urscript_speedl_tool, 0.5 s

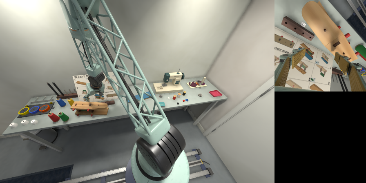R -427 702 624, -41 88 24, -74 -16 -66, 118. Base. Camera 850, 0 70 71, 100 0 0

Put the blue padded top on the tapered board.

speedl(in_tool([0.085, -0.254, -0.043, 0.49, -0.08, 0.98]), a=5)
rq_move(84)
set_base([0.000, 0.000, 0.000])
